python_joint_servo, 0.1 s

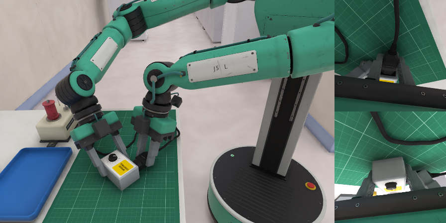R joints 67 47 -82 69 112 -60 -70, 700 -290 21, 10 56 -82, -99 16 0, 56. L joints 80 -17 -105 54 69 -66 67, 643 -236 27, 34 -7 -94, 20 98 0, 30. Torso joints 637. Camera 941 55 418, -69 -50 -53, -57 82 -3
right.servo_j([1.177, 0.814, -1.434, 1.209, 1.952, -1.053, -1.229])
right.gripper.move(0.056)
left.servo_j([1.389, -0.298, -1.824, 0.935, 1.206, -1.147, 1.174])
left.gripper.move(0.030)
torso.move(0.637)

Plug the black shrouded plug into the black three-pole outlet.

right.servo_j([1.175, 0.812, -1.434, 1.206, 1.954, -1.054, -1.234])
right.gripper.move(0.046)
left.servo_j([1.389, -0.295, -1.824, 0.938, 1.204, -1.146, 1.174])
left.gripper.move(0.020)
